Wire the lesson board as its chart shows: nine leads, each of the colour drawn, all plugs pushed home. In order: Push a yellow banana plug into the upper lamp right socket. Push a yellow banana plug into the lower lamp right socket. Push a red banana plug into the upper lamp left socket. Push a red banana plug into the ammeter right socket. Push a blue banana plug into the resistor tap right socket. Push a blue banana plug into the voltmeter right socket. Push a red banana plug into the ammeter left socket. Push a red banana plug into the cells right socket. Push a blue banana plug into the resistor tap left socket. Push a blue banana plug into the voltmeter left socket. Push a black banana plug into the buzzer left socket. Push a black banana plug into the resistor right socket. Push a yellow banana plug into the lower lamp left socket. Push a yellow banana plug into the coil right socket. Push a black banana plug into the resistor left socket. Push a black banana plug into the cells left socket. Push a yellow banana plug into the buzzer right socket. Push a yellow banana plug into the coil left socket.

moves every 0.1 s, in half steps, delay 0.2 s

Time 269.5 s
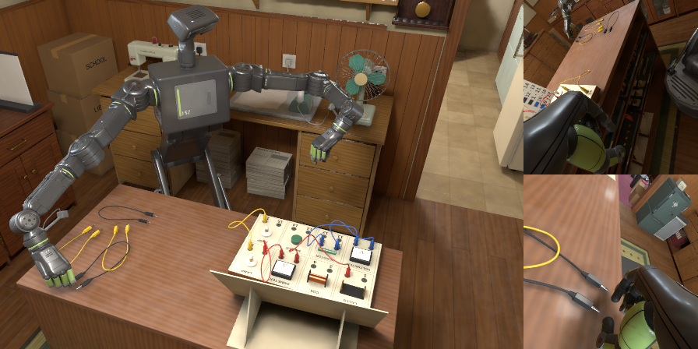C535 R359757468500600500578500438012t517528606i517567607m506543574r490541566l479539560e362690549 L563722590500600499591500542012t515472625i515434626m506456575r490459565l478461560e565678668

R496508498490500509500
R498506506488500508500
R501506507489500506500
R501510503489500506500
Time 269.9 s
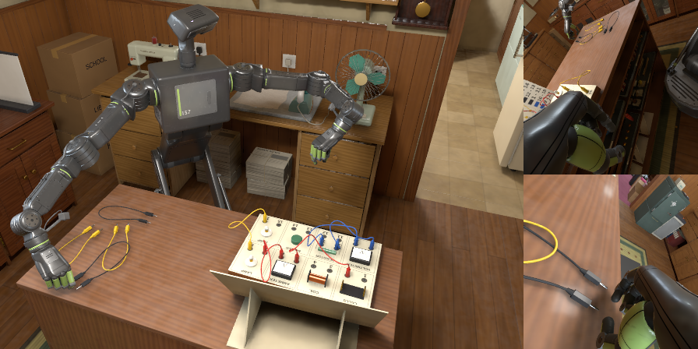C535 R358758468495600496578501438012t517528606i517567607m506543574r490541566l479539560e350694555 L563722590500600500591500542012t515472625i515434626m506456575r490459565l478461560e565678668

R502524501491500505500
R501528503494500504500
R501516503
Rt500500501
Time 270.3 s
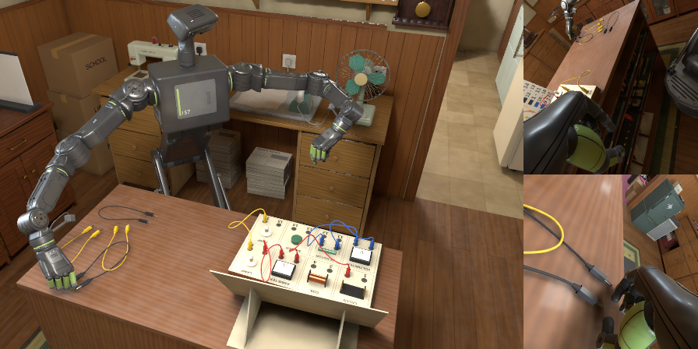C535 R358762468491599488578499437012t517528606i517566607m506543574r490541566l479539560e346697559 L563722590500600500591500542012t515472625i515434626m506456575r490459565l478461560e565678668

Rt500499501i500500502
hold
R499508506504500500500t500499501
R505502513508500497500i499501503
R514496523511498494500t500499501
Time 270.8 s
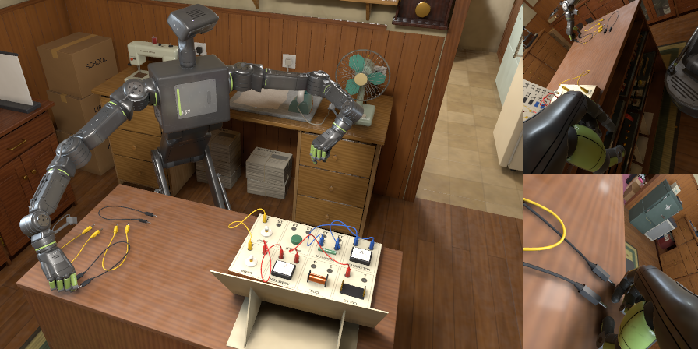C535 R358762467491599487578499437011t517528606i518565606m506543574r490541566l479539560e346697558 L563722590500600499591500542012t515472625i515434626m506456575r490459565l478461560e565678668

R522496534516498489500
R526500535516500487500t500505500i500495500
R516502522510500491500i501494500
R504504511i501494499
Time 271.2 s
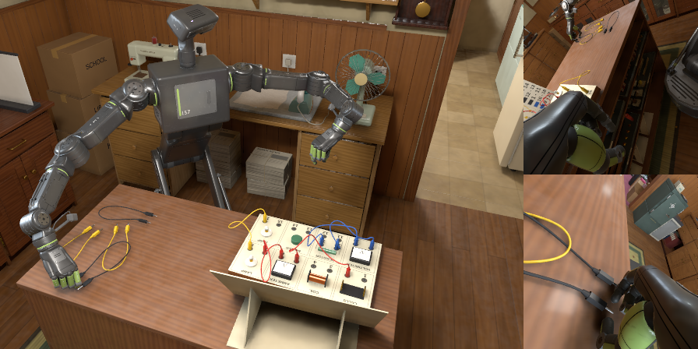C535 R362762473498600496578500437012t517527607i517566609m506543574r490541566l479539560e344697560 L563722590500600500591500542012t515472625i515434626m506456575r490459565l478461560e565678668

Ri501495500
Rt500501500i500495500
Rt500498500i500499500
Rt501503497i501496497m500500498r500500499l500500499
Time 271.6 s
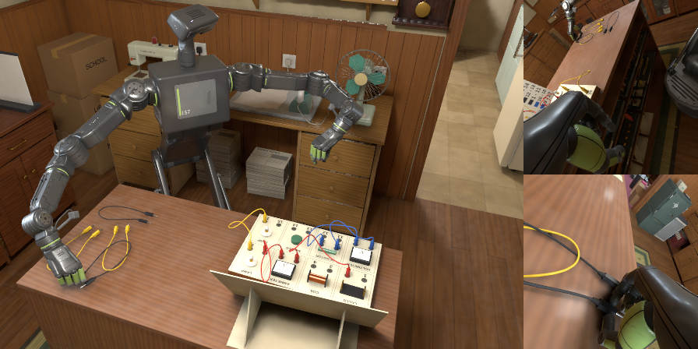C535 R364762474500600499578499437004t517532607i518559608m506543574r490541566l479539560e344697560 L563722590500600500591500542012t515472625i515434626m506456575r490459565l478461560e565678668

Rt502509495i502492495m500500497r500500497l501500497
Rt502511495i502491495m500500497
Rt501509496m500500497r500500497l501501497
R499492502t501511495i501490496m500500497r500500497l501501497
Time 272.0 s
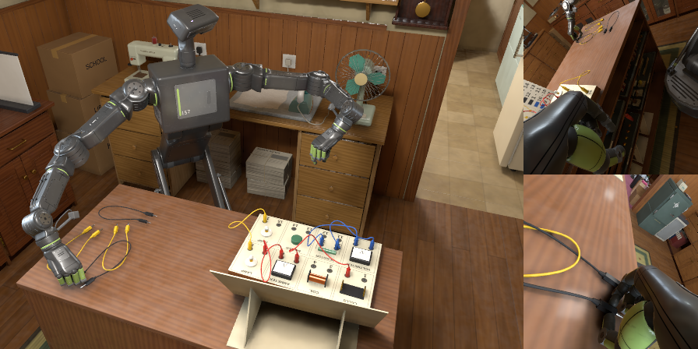C535 R364762474500600499578500437002t518534605i519557606m506543572r490541564l479539558e344697560 L563722590500600500591500542012t515472625i515434626m506456575r490459565l478461560e565678668

R499472502m500500497e487482499
R500452500t501511494i502489495m500500497r500500497l500500498
R501438503t501512494m500500497l500500498
R501440503m500500497r500501497l500500498
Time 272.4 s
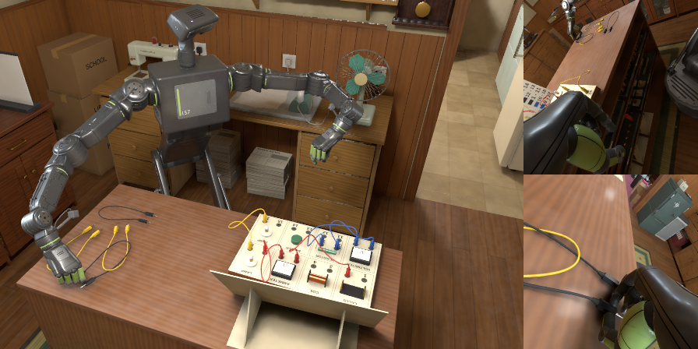C535 R363759474500600500578500437001t518534606i519556607m506543568r490540560l479540554e341694561 L563722590500600500591500542012t515472625i515434626m506456575r490459565l478461560e565678668

R499464502
Rm500501498r500501498l500501499
hold
hold
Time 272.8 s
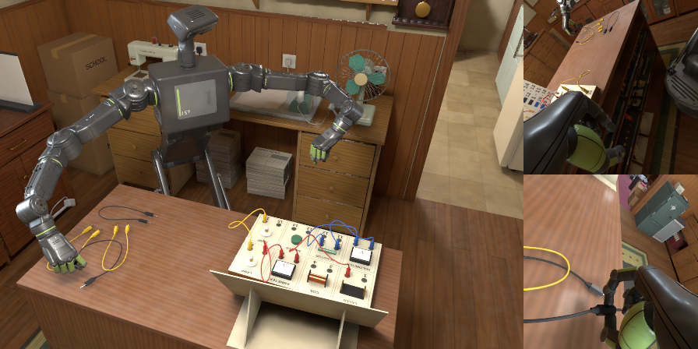C535 R364749475500600499578500437000t516535606i526554606m506544565r490541557l479540552e339691562 L563722590500600499591500542012t515472625i515434626m506456575r490459565l478461560e565678668

R502464505503510497500t505512494i495491495m500501499r500501499l500501499
R503426508505520493500
R504398511508528491500t505512493i495490494r499501499
R507380514510532487500
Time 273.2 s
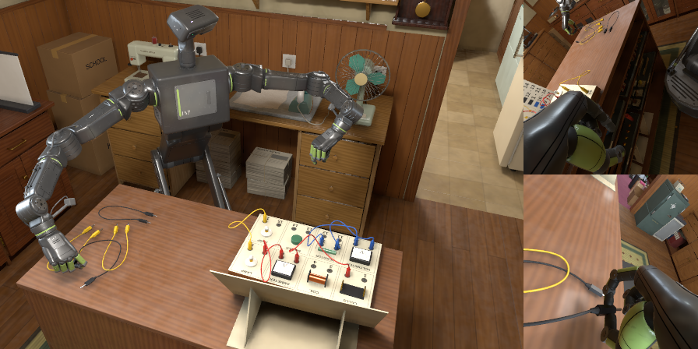C535 R364745475501600501575500433000t516535606i526554607m506545563r490542556l478541551e336688563 L563722590500600500591500542012t515472625i515434626m506456575r490459565l478461560e565678668

R507372514510534487500
R507372514510536487500i502491495r500501500
R507370514508538486500
R506370516508536486500e491464505
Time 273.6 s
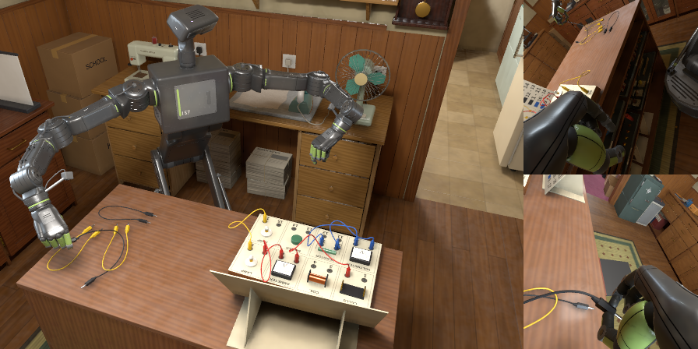C535 R366719478511599507556499417001t520534606i519556607m506545563r489543556l478542551e330680567 L563722590500600500591500542012t515472625i515434626m506456575r490459565l478461560e565678668

R506370516507536483500
R506372516505536483500
R508372517505536485500
R508372517505536485500
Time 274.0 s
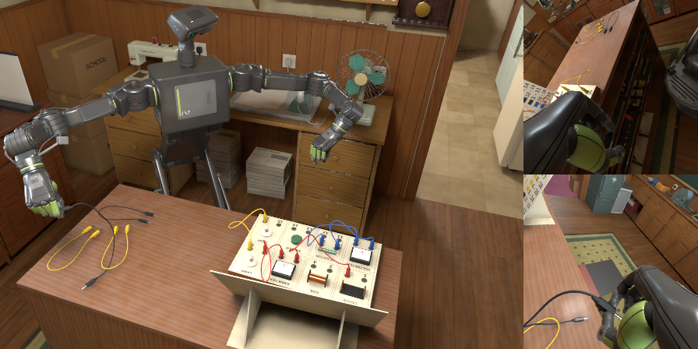C535 R367690481525597507531499405001t520534606i519556607m506545563r490543556l478542551e329673567 L563722590500600500591500542012t515472625i515434626m506456575r490459565l478461560e565678668

R508374517503534484500
R509382515502532486500
R505402513501528487500
R504430511500520491500e515468491
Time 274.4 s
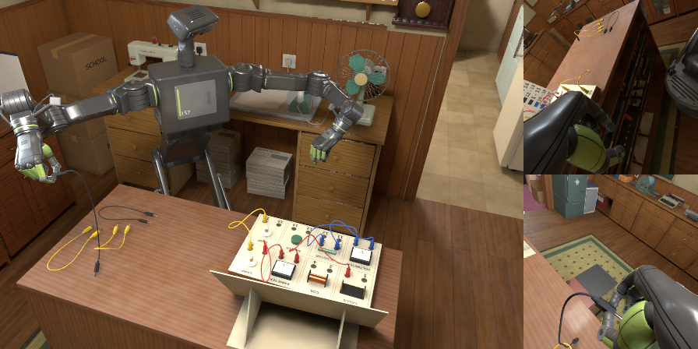C535 R369662484537593501504499400001t520534606i519556607m506545563r490543556l478542551e334666563 L563722590500600500591500542012t515472625i515434626m506456575r490459565l478461560e565678668

R501462507500510496500
hold
R499498502
hold
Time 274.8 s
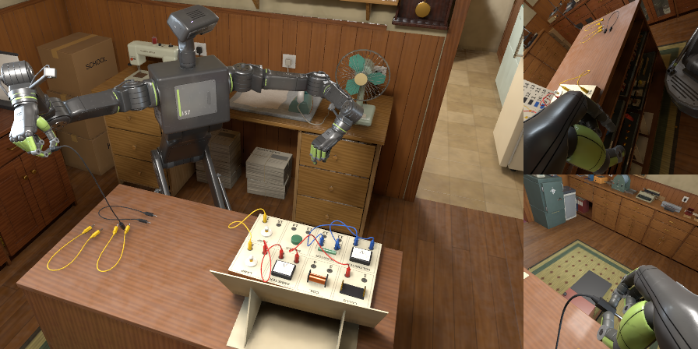C535 R370650485542591496491500400001t520534606i519556607m506545563r490543556l478542551e336661562 L563722590500600500591500542012t515472625i515434626m506456575r490459565l478461560e565678668

hold
Rt500512493i502490495
hold
hold
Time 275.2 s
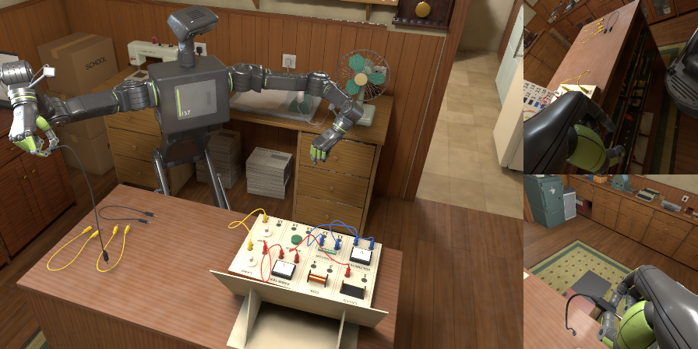C535 R370650485542591496491500400001t520534606i519556607m506545563r490543556l478542551e336661562 L563722590500600500591500542012t515472625i515434626m506456575r490459565l478461560e565678668

hold
hold
hold
hold
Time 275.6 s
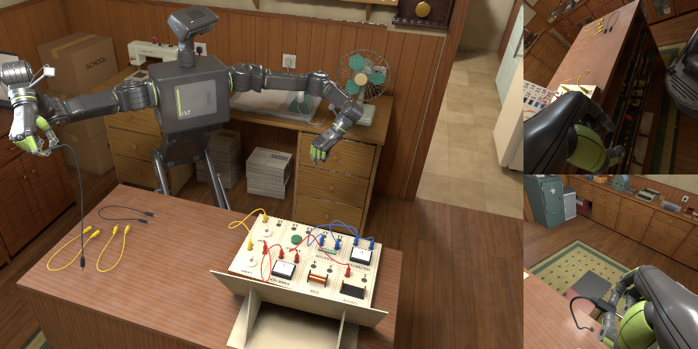C535 R370650485542591496491500400001t519534606i520556607m506545563r490543556l478542551e336661562 L563722590500600500591500542012t515472625i515434626m506456575r490459565l478461560e565678668

hold
hold
hold
hold
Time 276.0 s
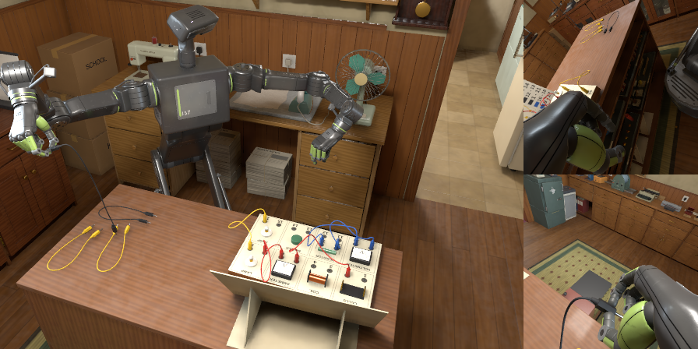C535 R370650485542591496492500400001t519534606i520556607m506545563r490543556l478542551e336661562 L563722590500600500591500542012t515472625i515434626m506456575r490459565l478461560e565678668

hold
hold
hold
hold
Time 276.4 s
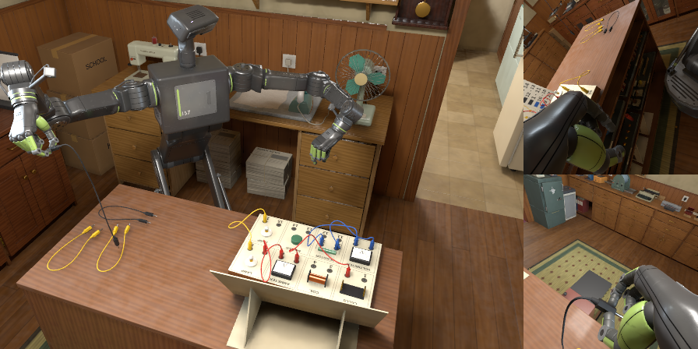C535 R370650485542591496491500400001t519534606i520556607m506545563r490543556l478542551e336661562 L563722590500600500591500542012t515472625i515434626m506456575r490459565l478461560e565678668

hold
hold
hold
hold
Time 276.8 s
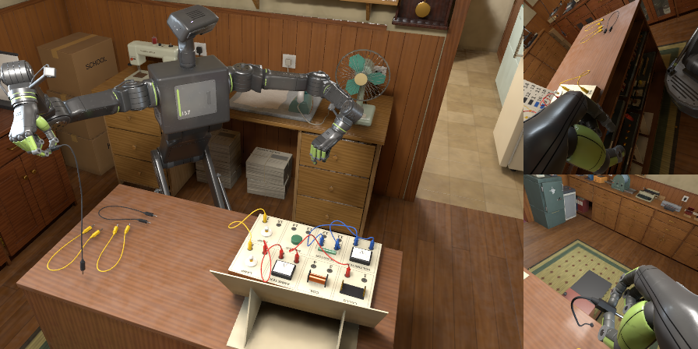C535 R370650485542591496491500400001t519534606i520556607m506545563r490543556l478542551e336661562 L563722590500600500591500542012t515472625i515434626m506456575r490459565l478461560e565678668

hold
hold
hold
hold
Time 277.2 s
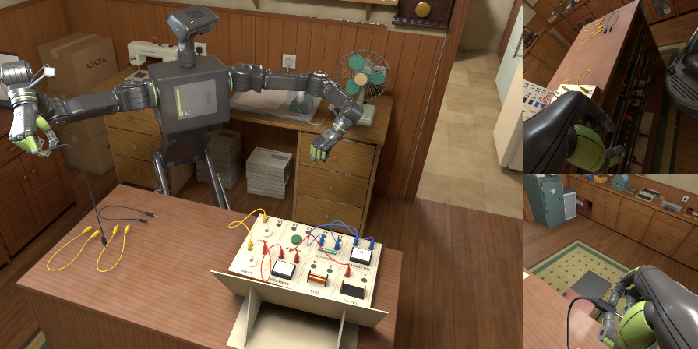C535 R370650485542591496491500400001t519534606i520556607m506545563r490543556l478542551e336661562 L563722590500600500591500542012t515472625i515434626m506456575r490459565l478461560e565678668

hold
hold
hold
hold
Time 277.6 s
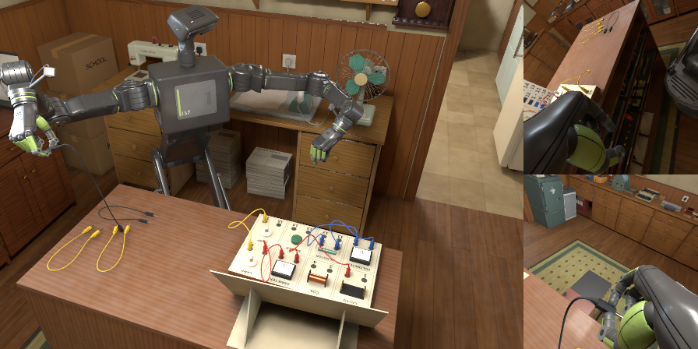C535 R370650485542591496492500400001t519534606i520556607m506545563r490543556l478542551e336661562 L563722590500600500591500542012t515472625i515434626m506456575r490459565l478461560e565678668

hold
hold
hold
hold
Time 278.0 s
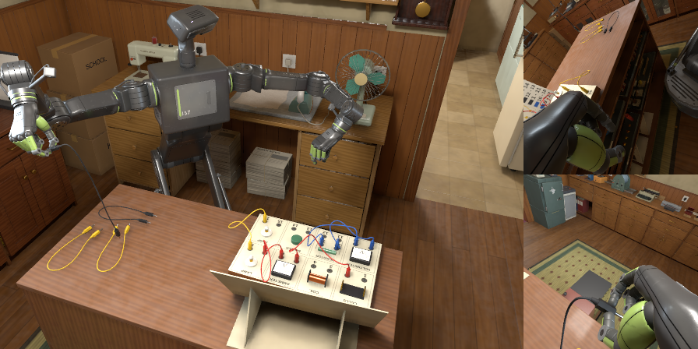C535 R370650485542591496492500400001t519534606i520556607m506545563r490543556l478542551e336661562 L563722590500600500591500542012t515472625i515434626m506456575r490459565l478461560e565678668

hold
hold
hold
hold
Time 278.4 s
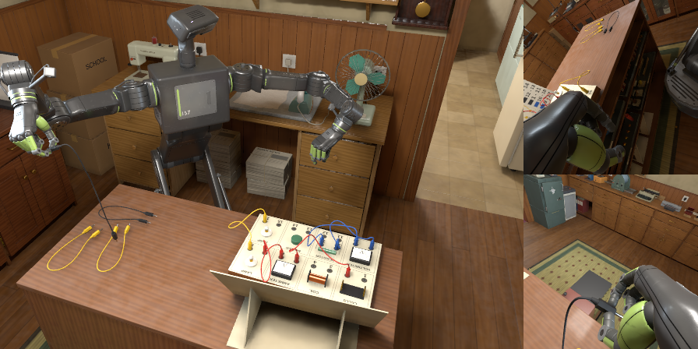C535 R370650485542591496492500400001t519534606i520556607m506545563r490543556l478542551e336661562 L563722590500600500591500542012t515472625i515434626m506456575r490459565l478461560e565678668

hold
hold
hold
hold
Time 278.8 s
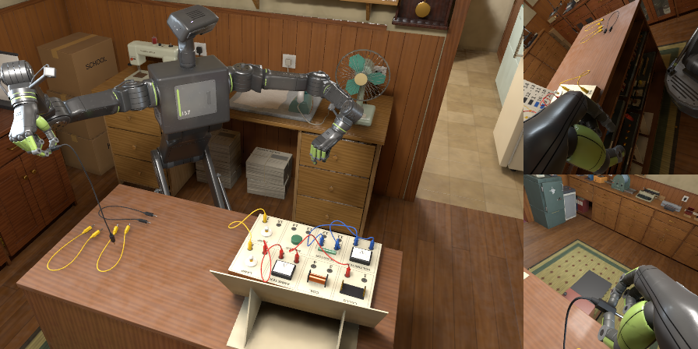C535 R370650485542591496491500400001t519534606i520556607m506545563r490543556l478542551e336661562 L563722590500600500591500542012t515472625i515434626m506456575r490459565l478461560e565678668

hold
hold
hold
hold
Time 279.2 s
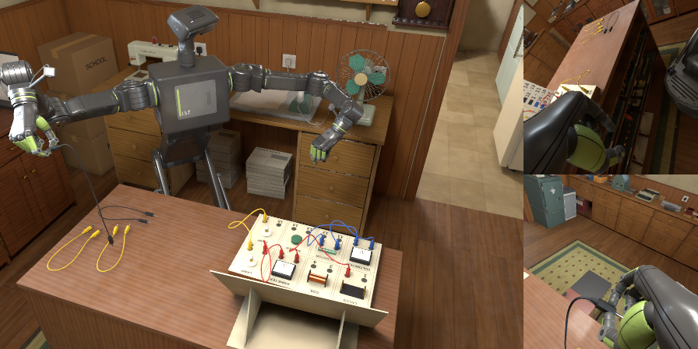C535 R370650485542591496491500400001t519534606i520556607m506545563r490543556l478542551e336661562 L563722590500600500591500542012t515472625i515434626m506456575r490459565l478461560e565678668

hold
hold
hold
hold
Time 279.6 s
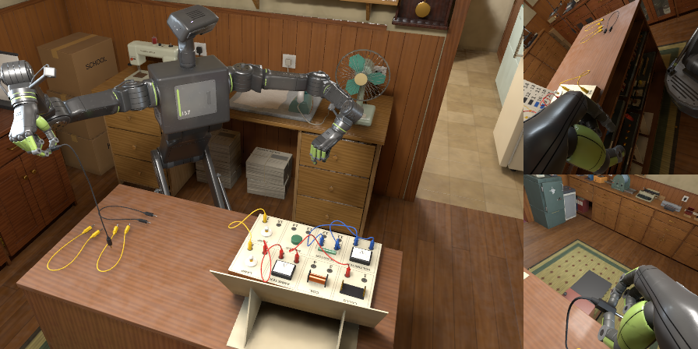C535 R370650485542591496491500400001t519534606i520556607m506545563r490543556l478542551e336661562 L563722590500600500591500542012t515472625i515434626m506456575r490459565l478461560e565678668

hold
hold
hold
hold
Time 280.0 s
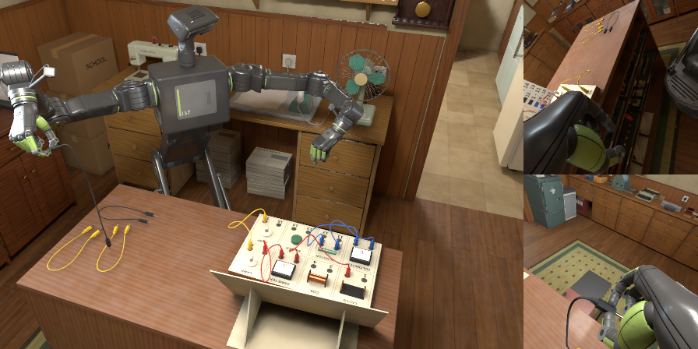C535 R370650485542591496491500400001t519534606i520556607m506545563r490543556l478542551e336661562 L563722590500600500591500542012t515472625i515434626m506456575r490459565l478461560e565678668

hold
hold
hold
hold
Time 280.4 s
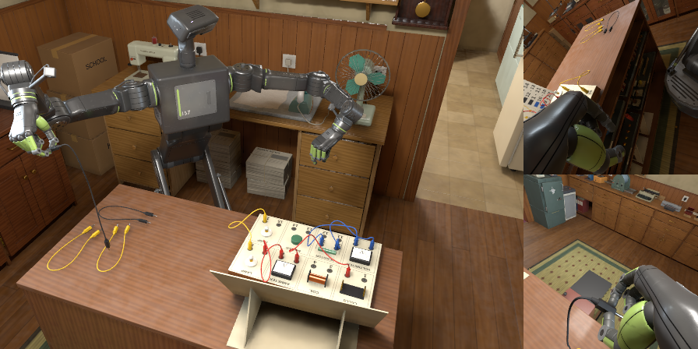C535 R370650485542591496491500400001t519534606i520556607m506545563r490543556l478542551e336661562 L563722590500600500591500542012t515472625i515434626m506456575r490459565l478461560e565678668

hold
hold
hold
hold
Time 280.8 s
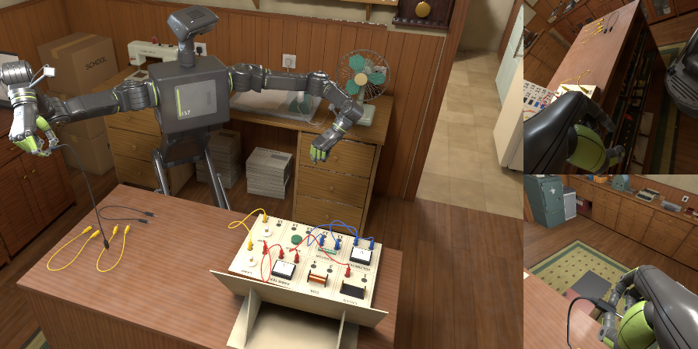C535 R370650485542591496491500400001t519534606i520556607m506545563r490543556l478542551e336661562 L563722590500600500591500542012t515472625i515434626m506456575r490459565l478461560e565678668

hold
hold
hold
hold
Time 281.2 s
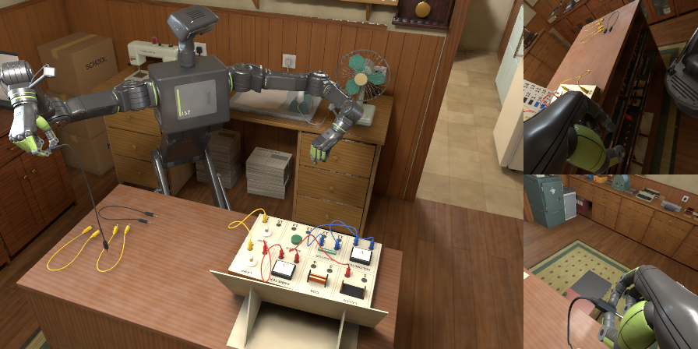C535 R370650485542591496491500400001t519534606i520556607m506545563r490543556l478542551e336661562 L563722590500600500591500542012t515472625i515434626m506456575r490459565l478461560e565678668

hold
hold
hold
hold
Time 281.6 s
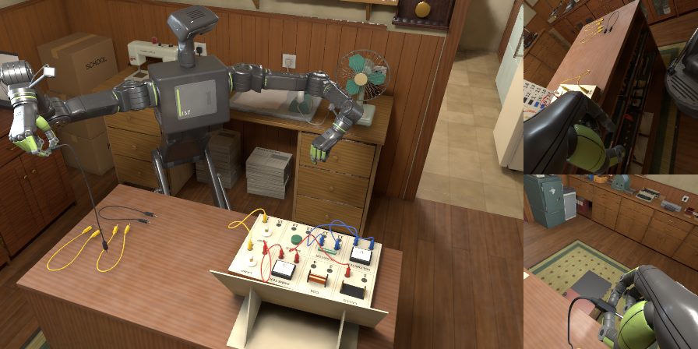C535 R370650485542591496491500400001t519534606i520556607m506545563r490543556l478542551e336661562 L563722590500600500591500542012t515472625i515434626m506456575r490459565l478461560e565678668

hold
hold
hold
Rt501511494i501489494
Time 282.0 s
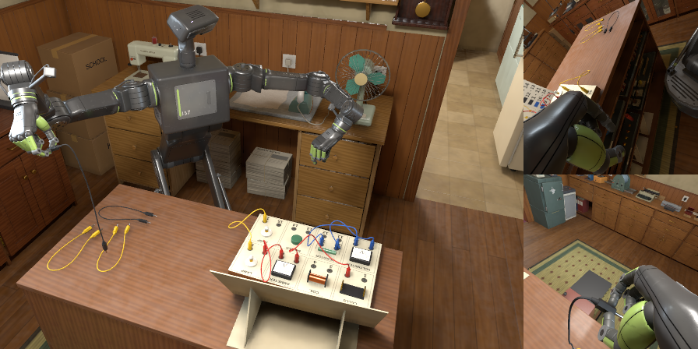C535 R370650485542591496491500400001t519534606i520556607m506545563r490543556l478542551e336661562 L563722590500600500591500542012t515472625i515434626m506456575r490459565l478461560e565678668

hold
hold
hold
hold
